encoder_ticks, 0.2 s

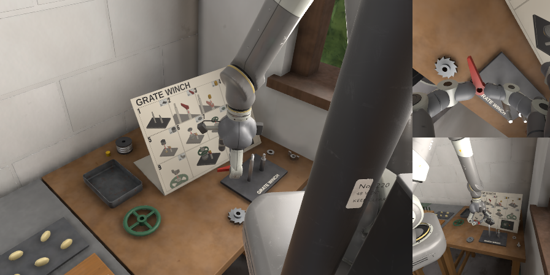R joints -5 26 19 132 -26 29 37, 423 147 112, 0 0 -100, 100 -10 0, 10, tips 0 -20 157, 30 97 175, 0 14 160, -30 100 174. Torso joints 870. Base. Camera -249 293 726, 80 -8 -60, -8 -100 2
1994,2339,2262,3546,1749,2380,2472,10,0,-20,157,30,97,175,0,14,160,-30,100,174,870,0,0,2048

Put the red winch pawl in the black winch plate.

2078,2333,2279,3499,1755,2442,2353,0,0,-6,150,30,95,176,0,-8,146,-30,98,175,870,0,0,2048
